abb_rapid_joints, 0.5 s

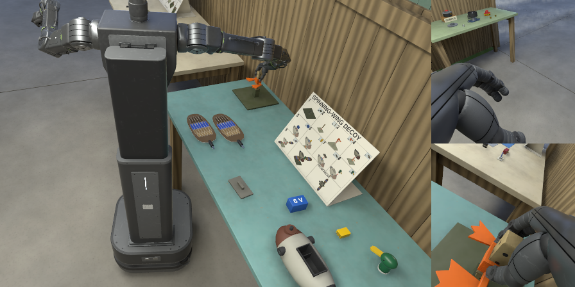R joints 43 74 -75 46 150 -54 -71, 433 -577 929, -7 25 -97, 96 29 0, 23, tips 12 19 104, 20 54 106, 5 54 105, -8 36 47, -18 35 43. L joints 47 40 -14 61 6 -69 93, 659 564 1092, 58 -1 -82, -1 -100 0, 50, tips 12 -7 104, 20 -70 105, 6 -70 105, -8 -34 55, -18 -33 50. Torso joints 853. Base. Camera -1149 -142 1888, 73 -11 -67, -8 -99 8
T_ROB_R: MoveAbsJ [43.4,73.8,-74.7,46.4,150.1,-53.7,-71.2], vmax, fine, tool0;
T_ROB_R: g_MoveTo 22.6;
T_ROB_R: Set_thumb [11.8,19.2,104.4];
T_ROB_R: Set_index [19.7,54.3,105.7];
T_ROB_R: Set_middle [4.9,54.5,104.9];
T_ROB_R: Set_ring [-8.1,36.0,47.2];
T_ROB_R: Set_little [-18.4,34.8,42.9];
T_ROB_L: MoveAbsJ [47.2,40.4,-13.8,60.7,5.8,-68.9,93.4], vmax, fine, tool0;
T_ROB_L: g_MoveTo 50.2;
T_ROB_L: Set_thumb [12.3,-7.4,104.0];
T_ROB_L: Set_index [19.9,-70.0,105.2];
T_ROB_L: Set_middle [5.7,-70.4,105.5];
T_ROB_L: Set_ring [-8.3,-34.0,55.3];
T_ROB_L: Set_little [-17.9,-33.1,49.9];
Set_torso [852.6];
Set_base [0.0,0.0,0.0];

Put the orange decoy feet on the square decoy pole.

T_ROB_R: MoveAbsJ [39.6,72.2,-69.0,44.4,147.5,-54.5,-71.2], vmax, fine, tool0;
T_ROB_R: g_MoveTo 7.7;
T_ROB_R: Set_thumb [13.7,40.1,98.4];
T_ROB_R: Set_index [18.3,42.8,102.1];
T_ROB_R: Set_middle [4.9,43.9,100.2];
T_ROB_R: Set_ring [-8.2,36.2,47.1];
T_ROB_R: Set_little [-18.1,34.9,42.8];
T_ROB_L: g_MoveTo 50.1;
T_ROB_L: Set_thumb [12.4,-7.5,104.0];
T_ROB_L: Set_index [19.5,-70.2,104.9];
T_ROB_L: Set_middle [5.8,-70.4,105.5];
T_ROB_L: Set_ring [-8.3,-34.2,55.5];
T_ROB_L: Set_little [-17.7,-33.1,50.0];
Set_base [-0.1,-0.1,0.0];
